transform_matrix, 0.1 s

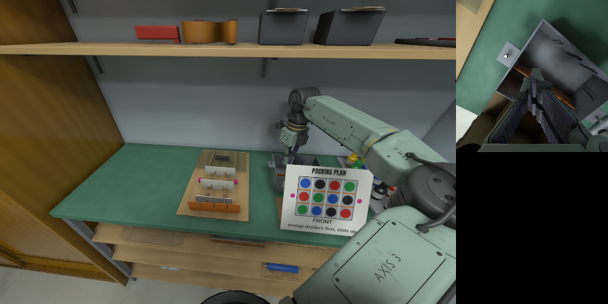R 757 -171 119, 0 0 -100, 59 -81 0, 0. Base. Camera 242 10 527, 80 9 -60, 11 -99 0
matrix: 0.805 0.593 0.001 0.757 0.593 -0.805 0.000 -0.171 0.001 0.001 -1.000 0.119; gripper: 0.000
base: 0.000 0.000 0.000

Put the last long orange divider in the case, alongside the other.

matrix: 0.892 0.452 0.000 0.758 0.452 -0.892 0.002 -0.166 0.001 -0.002 -1.000 0.118
